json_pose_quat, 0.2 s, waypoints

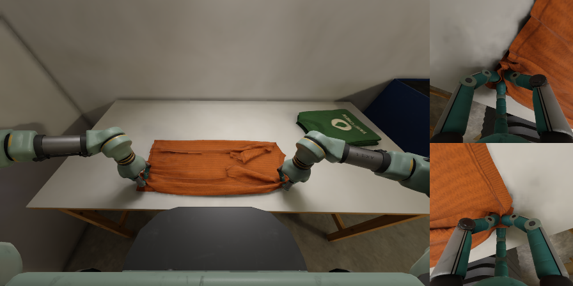R 385 -293 822, 0 0 -100, -86 -50 0, 5, tips 0 -12 144, 8 3 142, -10 5 143. L 400 306 823, 0 0 -100, 87 -49 0, 10, tips 0 15 145, 11 -6 144, -10 -7 145. Base. Head 0 48. Camera 104 0 1387, 67 0 -74, 0 -100 0
{"right": {"position": [0.385, -0.293, 0.822], "rotation": [0.000, -0.867, 0.498, -0.002], "gripper": 0.005, "thumb": [0.000, -0.012, 0.144], "index": [0.008, 0.003, 0.142], "middle": [-0.010, 0.005, 0.143]}, "left": {"position": [0.400, 0.306, 0.823], "rotation": [0.000, -0.864, -0.504, 0.001], "gripper": 0.010, "thumb": [0.000, 0.015, 0.145], "index": [0.011, -0.006, 0.144], "middle": [-0.010, -0.007, 0.145]}, "base": [0.000, 0.000, 0.000], "head": [0.001, 0.836]}

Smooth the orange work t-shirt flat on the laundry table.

{"right": {"gripper": 0.008, "thumb": [0.000, 0.006, 0.133], "index": [-0.013, -0.008, 0.127], "middle": [0.013, -0.007, 0.127]}, "left": {"position": [0.400, 0.310, 0.824], "gripper": 0.034, "thumb": [0.000, 0.028, 0.147], "index": [0.025, -0.014, 0.146], "middle": [-0.025, -0.015, 0.147]}, "head": [-0.001, 0.836]}
